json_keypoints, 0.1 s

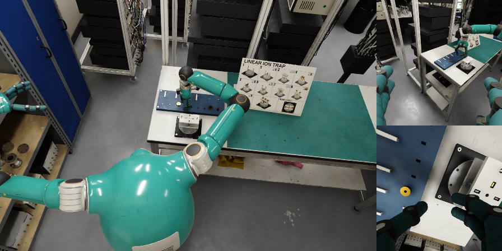R 457 -329 128, -1 0 -100, -100 -1 1, 34, tips 0 -25 145, 12 26 147, -12 25 147. L 419 318 450, 35 -87 -34, -92 -38 2, 126, tips 0 75 145, 12 -74 147, -12 -74 147. Base. Camera -393 -2 1272, 51 -22 -83, -32 -95 5
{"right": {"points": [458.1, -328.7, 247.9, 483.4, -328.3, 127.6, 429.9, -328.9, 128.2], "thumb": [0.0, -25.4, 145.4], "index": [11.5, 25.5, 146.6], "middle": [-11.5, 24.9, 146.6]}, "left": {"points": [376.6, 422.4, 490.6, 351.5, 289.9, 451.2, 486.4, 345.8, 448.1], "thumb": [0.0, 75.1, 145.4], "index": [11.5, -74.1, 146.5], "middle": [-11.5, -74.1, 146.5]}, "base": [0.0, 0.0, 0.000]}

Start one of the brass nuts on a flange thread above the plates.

{"right": {"points": [492.7, -326.3, 233.7, 517.3, -322.5, 113.7, 467.8, -331.0, 113.8], "thumb": [0.0, -23.1, 145.2], "index": [11.5, 24.0, 146.1], "middle": [-11.5, 22.5, 146.4]}, "left": {"points": [376.5, 422.5, 490.6, 351.4, 290.0, 451.3, 486.3, 345.9, 448.2]}, "base": [-0.1, -0.1, 0.000]}
